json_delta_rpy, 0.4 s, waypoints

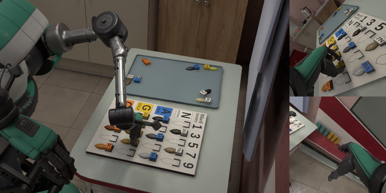R 420 -350 329, 0 0 -100, 100 0 0, 96, tips 15 -12 123, 21 106 124, 4 106 125, -13 107 122, -28 104 102. L 498 66 35, -3 3 -100, 2 -100 -3, 14, tips 19 -27 124, 20 -66 126, 7 -45 62, -10 -43 56, -22 -42 50. Base. Camera 752 -830 950, -19 76 -62, 97 26 2

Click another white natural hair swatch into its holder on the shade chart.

{"right": {"position": {"x": 0.0, "y": 0.1, "z": -0.2}}, "left": {"position": {"x": 20.6, "y": 31.9, "z": 22.0}, "rotation": {"roll": 0.2, "pitch": -2.3, "yaw": -0.5}, "grip": 0.17, "thumb": {"thumb_x": -2.5, "thumb_y": 2.2, "thumb_z": 0.0}, "index": {"index_x": -3.7, "index_y": -3.3, "index_z": -0.5}, "middle": {"middle_x": 0.0, "middle_y": 2.2, "middle_z": 7.5}, "ring": {"ring_x": 0.0, "ring_y": 1.7, "ring_z": 5.5}, "little": {"little_x": 0.5, "little_y": 1.8, "little_z": 4.9}}}
